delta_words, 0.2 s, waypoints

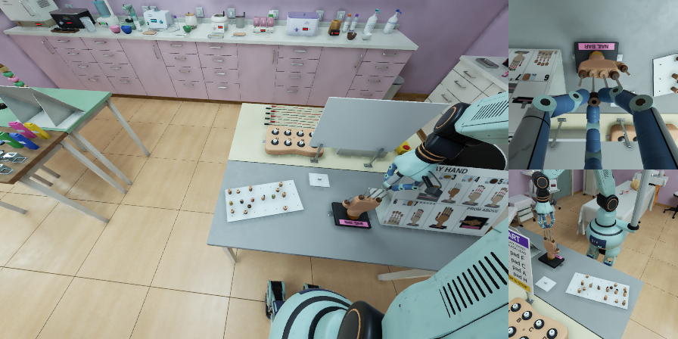R 454 487 292, 0 100 0, -81 0 59, 13, tips 0 -14 146, 14 7 146, -12 7 146. Base. Camera 763, 0 81 59, 100 0 0

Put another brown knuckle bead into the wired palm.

R right 1 down 7 away 1 close 13t500507496i489495494m510495494 B500500500
